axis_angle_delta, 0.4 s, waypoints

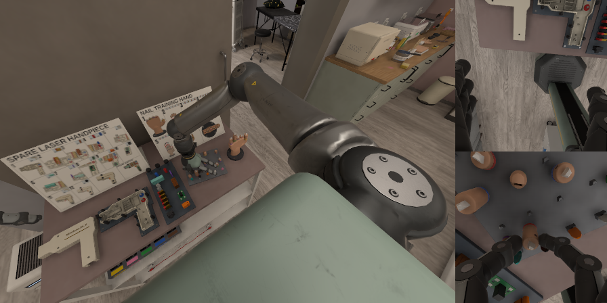R 529 -131 50, -3 -4 -100, -58 -81 5, 17, tips 0 -19 145, 23 102 129, 0 16 147, -23 102 129. L 427 340 390, 0 0 -100, 0 -100 0, 126, tips 0 76 145, 23 -74 147, 0 -74 147, -23 -74 147. Base. Head -35 53. Camera 116 -41 744, 49 -34 -80, -57 -82 0

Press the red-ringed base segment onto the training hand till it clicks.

right position: 0.0 0.0 0.9; gripper: 0.0; thumb: 0.0 1.0 -0.3; index: 0.0 -0.9 0.8; middle: 0.0 -1.2 -0.5; ring: 0.0 -0.9 0.8
left position: 0.0 0.0 0.0; rotation: 0.72 -0.70 0.02 0.1
base: 0.0 0.0 0.0
